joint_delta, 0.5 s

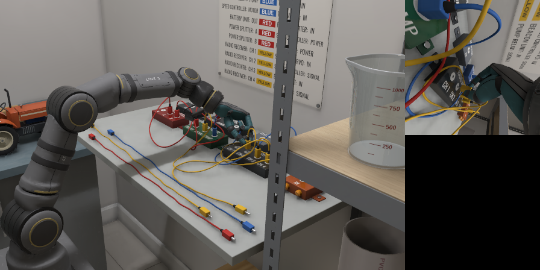R joints -9 21 -6 76 -53 57 19, 585 -106 57, -9 -70 -71, 98 -18 5, 0, tips 13 30 103, 13 49 105, 5 37 53. Torso joints 323. Base. Camera -134 -864 511, 56 73 -39, 80 -61 0

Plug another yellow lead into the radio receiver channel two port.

R495497495538485480532499t503523490i505476488m500500500 B500500500
